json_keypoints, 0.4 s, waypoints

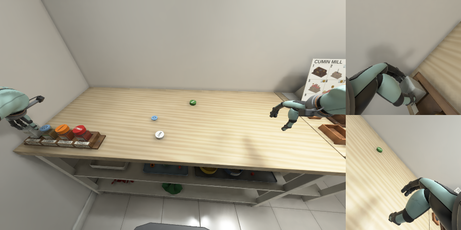R 489 -373 176, 0 0 -100, 100 -1 0, 56, tips 13 5 104, 18 73 105, 3 73 105. L 470 701 91, 1 0 -100, -2 -100 0, 38, tips 13 -13 105, 18 -63 105, 3 -63 105. Base. Camera 158 7 495, 73 5 -68, 6 -100 -1
{"right": {"points": [489.0, -373.3, 296.1, 451.6, -372.6, 176.0, 527.2, -373.2, 176.3], "thumb": [12.6, 5.0, 104.3], "index": [18.0, 73.1, 105.5], "middle": [3.3, 73.4, 105.4]}, "left": {"points": [469.4, 700.8, 210.7, 469.5, 672.2, 90.6, 470.5, 729.9, 90.8], "thumb": [13.3, -12.5, 104.5], "index": [17.6, -62.7, 105.3], "middle": [3.2, -62.9, 105.2]}, "base": [0.0, 0.0, 0.000]}

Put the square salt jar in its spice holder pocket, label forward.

{"right": {"points": [489.3, -373.2, 295.9, 451.9, -372.4, 175.8, 527.4, -373.1, 176.1], "thumb": [12.8, 5.1, 104.3], "index": [18.0, 72.9, 105.5], "middle": [3.3, 73.2, 105.4]}, "left": {"points": [469.9, 700.7, 200.1, 470.1, 679.2, 80.1, 470.9, 722.4, 80.1], "thumb": [15.9, -46.2, 93.6], "index": [17.0, -40.8, 99.0], "middle": [3.7, -49.0, 100.4]}, "base": [0.0, -0.1, 0.000]}
